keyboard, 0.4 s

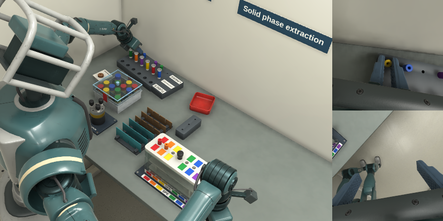R 155 912 552, 0 100 0, 32 0 -95, 110. L -67 1139 1633, 44 81 40, 68 -1 -73, 14. Base. Camera 1188, 4 68 73, 100 -6 0

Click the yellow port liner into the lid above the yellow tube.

L> r5 x14
